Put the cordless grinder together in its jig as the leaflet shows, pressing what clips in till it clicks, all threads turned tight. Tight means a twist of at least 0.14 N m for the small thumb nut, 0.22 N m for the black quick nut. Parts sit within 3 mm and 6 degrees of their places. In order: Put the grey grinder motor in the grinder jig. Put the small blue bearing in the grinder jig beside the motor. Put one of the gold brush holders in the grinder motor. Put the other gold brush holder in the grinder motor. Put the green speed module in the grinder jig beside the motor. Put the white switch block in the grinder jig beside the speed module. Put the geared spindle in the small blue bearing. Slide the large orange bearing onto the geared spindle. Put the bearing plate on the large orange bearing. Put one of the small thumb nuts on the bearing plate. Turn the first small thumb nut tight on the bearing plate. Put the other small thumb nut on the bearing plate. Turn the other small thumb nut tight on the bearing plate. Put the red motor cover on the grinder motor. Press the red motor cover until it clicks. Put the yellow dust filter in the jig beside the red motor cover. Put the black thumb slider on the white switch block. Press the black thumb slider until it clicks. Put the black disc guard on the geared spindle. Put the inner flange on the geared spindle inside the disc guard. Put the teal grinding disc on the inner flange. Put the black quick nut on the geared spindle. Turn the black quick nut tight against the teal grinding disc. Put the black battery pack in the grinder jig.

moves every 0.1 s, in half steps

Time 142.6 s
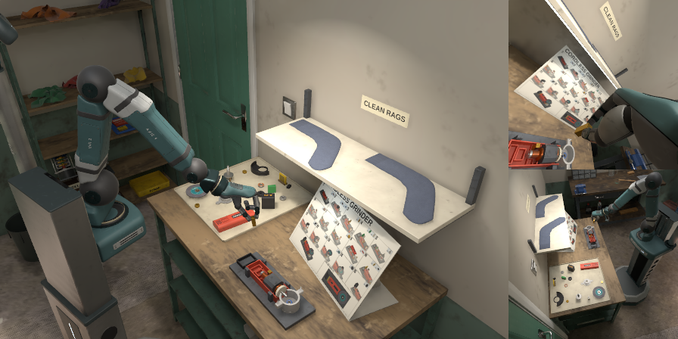C532 R490712513528595484596474511001t515536624i516559626m507545563e390603518

R500458500e503456499
R500456500e500456500
R500456500e500456500
R500456500e500456500
R500460500e504456500
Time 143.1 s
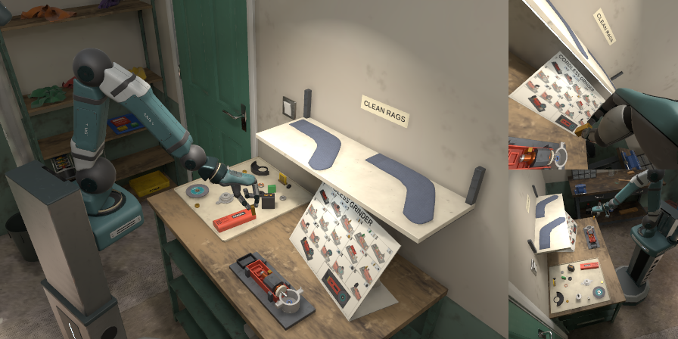C532 R490701513528595484596474511001t515536624i516559626m507545563e390592518

R500468500e512458500
R500480500e510470499
R500488500e504484500
hold
hold
